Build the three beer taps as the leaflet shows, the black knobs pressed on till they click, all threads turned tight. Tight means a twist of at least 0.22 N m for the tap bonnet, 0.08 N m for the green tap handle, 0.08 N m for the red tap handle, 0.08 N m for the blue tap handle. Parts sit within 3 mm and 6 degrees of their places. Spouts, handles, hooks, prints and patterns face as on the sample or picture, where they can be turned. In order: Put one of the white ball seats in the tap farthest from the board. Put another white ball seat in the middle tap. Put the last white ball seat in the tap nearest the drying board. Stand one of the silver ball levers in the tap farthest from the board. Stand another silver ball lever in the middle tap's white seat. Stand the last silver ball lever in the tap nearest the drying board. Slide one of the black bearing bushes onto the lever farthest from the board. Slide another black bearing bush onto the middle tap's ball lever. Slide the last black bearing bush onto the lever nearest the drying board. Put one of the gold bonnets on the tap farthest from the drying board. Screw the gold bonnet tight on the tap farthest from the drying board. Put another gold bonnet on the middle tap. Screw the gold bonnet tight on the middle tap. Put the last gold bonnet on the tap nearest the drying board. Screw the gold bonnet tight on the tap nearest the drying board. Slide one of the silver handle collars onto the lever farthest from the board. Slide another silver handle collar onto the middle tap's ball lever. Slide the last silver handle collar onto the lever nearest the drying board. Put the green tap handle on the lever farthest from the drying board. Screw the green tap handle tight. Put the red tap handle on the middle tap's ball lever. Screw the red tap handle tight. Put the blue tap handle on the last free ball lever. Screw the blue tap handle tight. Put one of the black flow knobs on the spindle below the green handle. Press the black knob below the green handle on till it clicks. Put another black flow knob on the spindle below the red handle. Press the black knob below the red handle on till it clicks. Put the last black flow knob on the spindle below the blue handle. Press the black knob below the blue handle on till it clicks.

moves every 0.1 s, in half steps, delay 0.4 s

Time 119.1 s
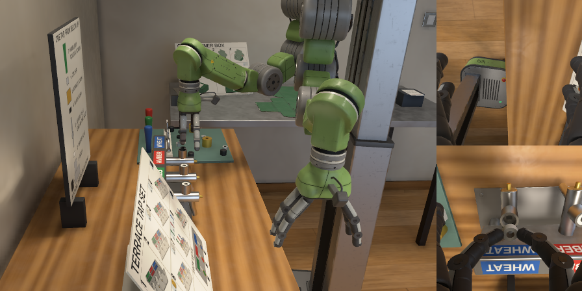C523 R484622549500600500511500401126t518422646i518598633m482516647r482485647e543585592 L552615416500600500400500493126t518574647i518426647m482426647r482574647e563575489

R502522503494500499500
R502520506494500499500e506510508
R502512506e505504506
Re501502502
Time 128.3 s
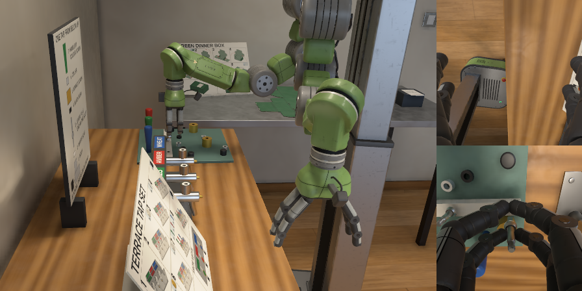C523 R470629591499600500514500401000t518494646i518507646m482512647r482491647e543588607 L552615416500600500400500493126t518574647i518426647m482426647r482574647e563575489

R551482393
R548488393
R541490391499498498500
R536490387
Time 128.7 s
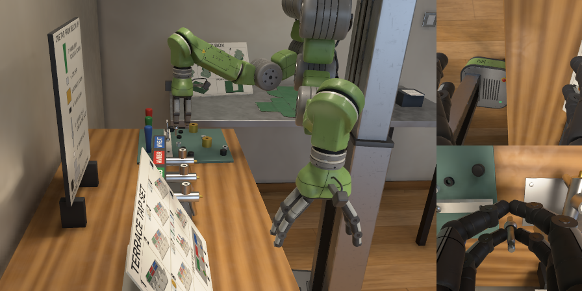C523 R479618572499600500514500401000t518494646i518507646m482512647r482491647e545582601 L552615416500600500400500493126t518574647i518426647m482426647r482574647e563575489

R529490385
R521490384
R514490385
R507488383
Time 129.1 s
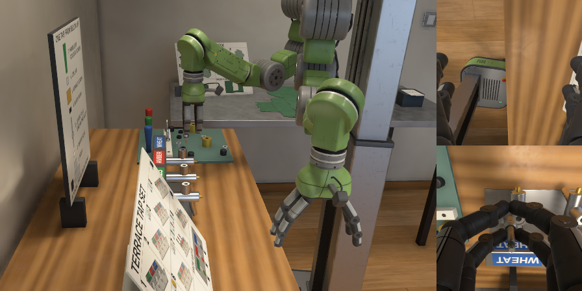C523 R489615544500600501515501401000t518494646i518507646m482512647r482491647e545581591 L552615416500600500400500493126t518574647i518426647m482426647r482574647e563575489

R501490382498498501500
R499492386
R497496400
R498500417
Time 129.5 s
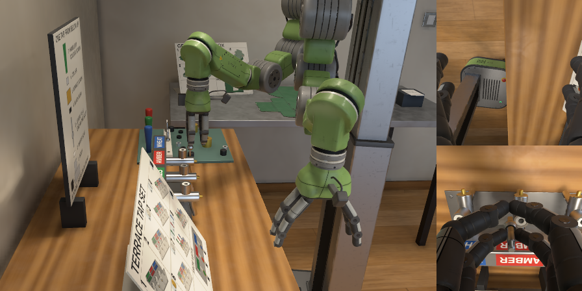C523 R491614517500600501515501401000t518494646i518507646m482512647r482491647e539578575 L552615416500600500400500493126t518574647i518426647m482426647r482574647e563575489

R500506449
R499510476
R499508493
hold
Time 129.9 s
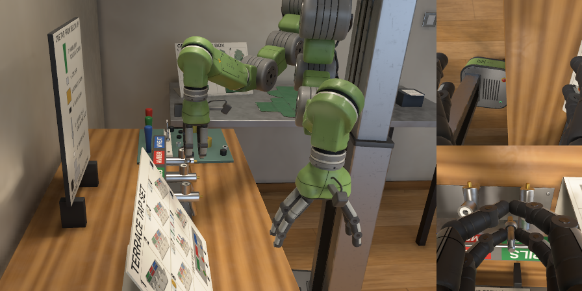C523 R491614497500600502516502401000t518494646i518507646m482512647r482491647e534571558 L552615416500600500400500493126t518574647i518426647m482426647r482574647e563575490

Re506470508
hold
R501500502
R501508504498498501500
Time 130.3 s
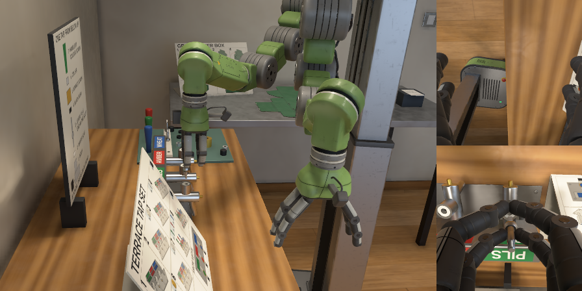C523 R490615494500600501516501401000t518494646i518507646m482512647r482491647e533570556 L552615416500600500400500493126t518574647i518426647m482426647r482574647e563575490

R501516504498496501500
R501518504t500501499i500497499
R502516503
R502514503
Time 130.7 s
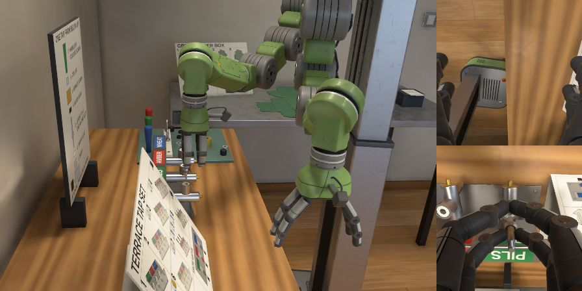C523 R490616494500600500516500401000t518494646i518507646m482512647r482491647e534570557 L552615416500600500400500493126t518574647i518426647m482426647r482574647e563575490

R502514503t500502499
R501512502
R502512503
R502514503
